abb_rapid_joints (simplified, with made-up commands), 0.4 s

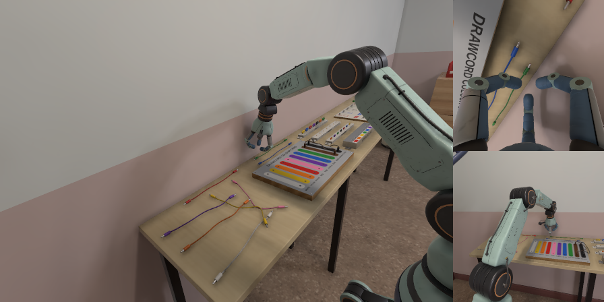R joints 16 29 72 10 51 -20, 630 -158 61, 28 0 -96, 96 -2 28, 26, tips 0 -21 133, 19 11 132, -19 11 133. Torso joints 87. Base. Camera 53 584 495, 66 -62 -42, -72 -69 -9
MoveAbsJ [16.2,28.9,72.3,10.0,50.8,-19.7], v10, fine, tool0;
g_MoveTo 26.4;
Set_thumb [0.0,-20.6,132.8];
Set_index [18.6,10.8,132.4];
Set_middle [-18.5,10.8,132.7];
Set_torso [86.9];
Set_base [0.0,0.0,0.0];

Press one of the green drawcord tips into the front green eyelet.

MoveAbsJ [16.1,29.0,73.0,10.2,49.7,-20.2], v20, fine, tool0;
g_MoveTo 26.7;
Set_index [18.8,10.5,132.1];
Set_middle [-18.4,10.8,132.8];
Set_base [-0.1,0.1,0.0];
